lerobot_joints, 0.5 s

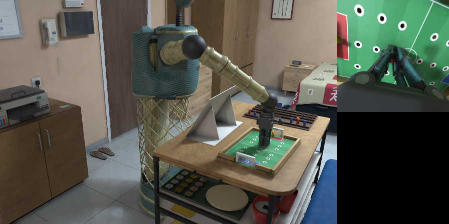R joints 117 54 32 98 103 54 46, 724 -455 42, 0 0 -100, -25 -97 0, 11. Torso joints 726. Base. Camera 827 -1996 749, -37 86 -34, 92 39 -1
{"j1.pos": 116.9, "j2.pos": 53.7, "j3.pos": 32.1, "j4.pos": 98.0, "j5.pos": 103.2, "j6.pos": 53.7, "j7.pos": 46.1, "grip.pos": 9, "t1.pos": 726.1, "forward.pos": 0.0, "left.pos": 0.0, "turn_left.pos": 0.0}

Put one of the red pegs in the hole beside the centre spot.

{"j1.pos": 116.7, "j2.pos": 53.7, "j3.pos": 32.1, "j4.pos": 98.0, "j5.pos": 103.1, "j6.pos": 53.6, "j7.pos": 46.1, "grip.pos": 25, "t1.pos": 726.1, "forward.pos": 0.0, "left.pos": 0.0, "turn_left.pos": 0.0}
